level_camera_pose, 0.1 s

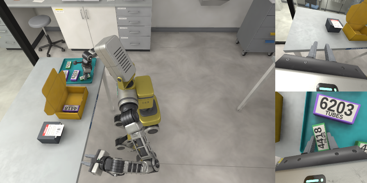R -462 1027 982, -31 94 -14, -41 0 91, 39. L -291 911 275, -87 42 27, 30 1 95, 26. Base. Camera 1049, -2 78 62, 100 2 0
R385757495469594486459500591039 L427728319413542527530501595026 B500500500

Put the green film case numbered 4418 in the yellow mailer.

R385756495469594486459500591036
